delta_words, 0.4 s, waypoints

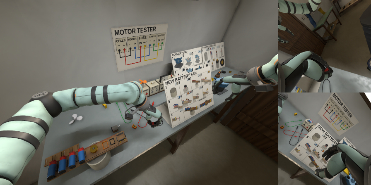R 347 285 321, 0 100 0, -37 0 93, 39, tips 13 13 104, 18 65 105, 3 65 105. L 62 416 271, 0 100 0, -99 0 11, 9, tips 13 -28 104, 18 -50 105, 4 -50 106. Base. Camera 1396, -1 64 77, 100 1 0

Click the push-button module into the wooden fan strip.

R right 0 tipaway 0 open 1t500500500 L right 0 close 9t502482493i499511496m500509496 B497497527
